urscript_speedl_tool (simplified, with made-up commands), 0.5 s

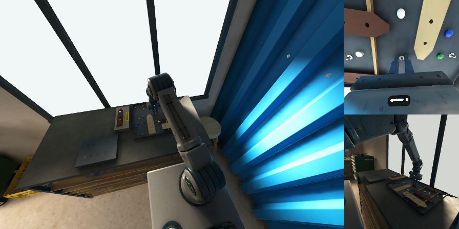R -145 748 651, 0 100 0, -91 0 -42, 15. Base. Camera 770, 0 77 64, 100 0 0

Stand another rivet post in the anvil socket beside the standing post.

speedl(in_tool([0.000, 0.000, 0.000, 0.00, 0.00, 0.00]), a=5)
rq_move(255)
set_base([0.000, 0.000, 0.000])
